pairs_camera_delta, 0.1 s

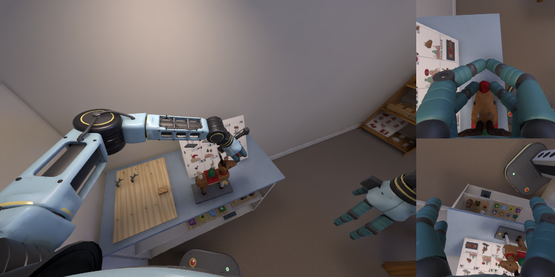R 411 203 384, 0 68 73, -80 44 -41, 112, tips 19 -66 131, 19 66 131, -19 66 131, -19 -66 131. L 141 66 616, 54 43 72, 31 70 -65, 0, tips 19 7 131, 19 -6 130, -19 -16 131, -19 13 132. Base. Camera 798, 0 -68 -73

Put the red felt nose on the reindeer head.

R: position x=+0 y=+0 z=+0 thumb thumb_x=+0 thumb_y=+0 thumb_z=+0 index index_x=+0 index_y=+0 index_z=+0 middle middle_x=+0 middle_y=+0 middle_z=+0 ring ring_x=+0 ring_y=+0 ring_z=+0 | L: position x=+0 y=+12 z=+12 rotation rx=+0.2 ry=-0.1 rz=-0.1 thumb thumb_x=+0 thumb_y=-3 thumb_z=+0 index index_x=+0 index_y=+3 index_z=-1 middle middle_x=+0 middle_y=+6 middle_z=-1 ring ring_x=+0 ring_y=-5 ring_z=-2 | base forward=+0 left=+0 turn_left=+0.0
